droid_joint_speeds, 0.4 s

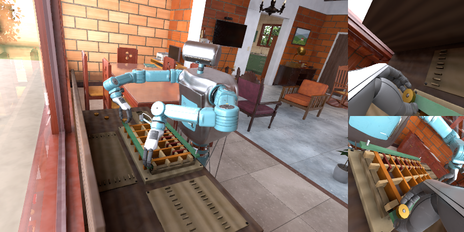R joints 97 23 -87 67 121 -79 -77, 547 -74 69, 0 1 -100, -45 89 1, 34, tips 15 22 124, 24 72 126, 6 71 126. L joints 109 55 -104 111 56 -95 114, 544 338 69, 0 0 -100, -54 -84 0, 34, tips 15 -22 124, 24 -71 126, 6 -71 126. Torso joints 203. Base. Camera 815 962 586, -46 -79 -40, -88 45 13

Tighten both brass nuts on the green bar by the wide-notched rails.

[0.02, -0.42, 0.02, -0.64, -0.04, -0.65, -0.86, 0.76, 0.000, 0.013, 0.000, 0.000, -0.019, -0.002, 0.000, -0.014, 0.000, -0.09, -0.27, 0.12, -0.38, 0.29, -0.42, 0.63, 0.76, 0.000, -0.011, 0.000, 0.000, 0.017, -0.003, 0.000, 0.015, -0.002, 0.000, 0.000, 0.000, 0.000]
